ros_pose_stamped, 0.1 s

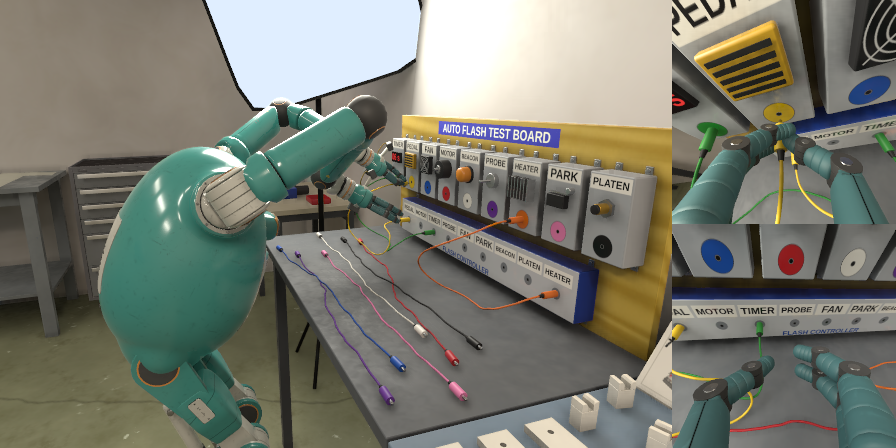R 530 10 143, 84 -15 -51, -11 -99 11, 20, tips 0 -19 145, 12 18 146, -12 19 146. L 636 192 207, 83 13 -55, -8 -93 -35, 0, tips 0 7 142, 12 4 143, -12 -15 146. Base. Camera -30 -1179 462, 30 92 -25, 95 -31 -2
right_pose: {position: {x: 0.5302, y: 0.0103, z: 0.1430}, orientation: {x: 0.870, y: -0.019, z: 0.487, w: 0.075}}
right_gripper: {position: 0.0204}
right_thumb: {thumb_x: 0.0000, thumb_y: -0.0190, thumb_z: 0.1449}
right_index: {index_x: 0.0115, index_y: 0.0180, index_z: 0.1464}
right_middle: {middle_x: -0.0115, middle_y: 0.0191, middle_z: 0.1463}
left_pose: {position: {x: 0.6360, y: 0.1922, z: 0.2068}, orientation: {x: -0.871, y: 0.119, z: -0.456, w: 0.138}}
left_gripper: {position: 0.0000}
left_thumb: {thumb_x: 0.0000, thumb_y: 0.0068, thumb_z: 0.1425}
left_index: {index_x: 0.0115, index_y: 0.0039, index_z: 0.1428}
left_middle: {middle_x: -0.0115, middle_y: -0.0150, middle_z: 0.1465}
base: {forward: 0.0000, left: 0.0000, turn_left: 0.000}

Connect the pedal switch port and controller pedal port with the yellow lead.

right_pose: {position: {x: 0.5302, y: 0.0103, z: 0.1431}, orientation: {x: 0.870, y: -0.019, z: 0.487, w: 0.075}}
right_gripper: {position: 0.0205}
right_thumb: {thumb_x: 0.0000, thumb_y: -0.0185, thumb_z: 0.1449}
right_index: {index_x: 0.0115, index_y: 0.0184, index_z: 0.1465}
right_middle: {middle_x: -0.0115, middle_y: 0.0191, middle_z: 0.1461}
left_pose: {position: {x: 0.6373, y: 0.1928, z: 0.2068}, orientation: {x: -0.872, y: 0.115, z: -0.455, w: 0.140}}
left_thumb: {thumb_x: 0.0000, thumb_y: -0.0181, thumb_z: 0.1266}
left_index: {index_x: 0.0115, index_y: 0.0200, index_z: 0.1326}
left_middle: {middle_x: -0.0115, middle_y: 0.0113, middle_z: 0.1342}
